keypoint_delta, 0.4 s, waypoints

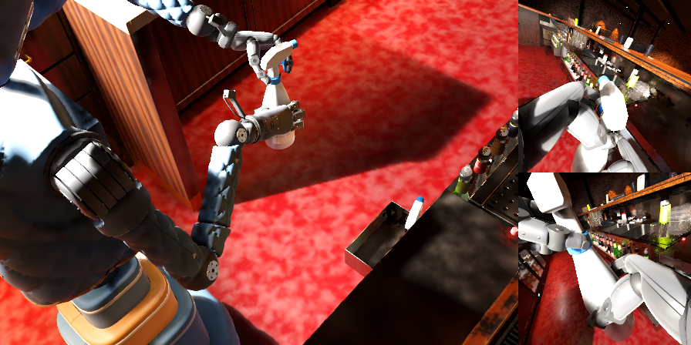R -69 1031 1024, -2 59 81, 100 0 3, 72, tips 17 -1 124, 27 87 125, 6 89 125, -16 87 121. L -57 914 1030, 40 57 -72, -87 -1 -49, 26, tips 16 -14 124, 25 -68 123, 6 -44 71, -13 -40 63. Camera 1626, -9 78 62, 99 11 0

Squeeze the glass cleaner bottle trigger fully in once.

R499499499515499501486498500t503529500i499483499m500491499r499495500 L494500499517500509485499492t504468493i499521494m500500495r500500496
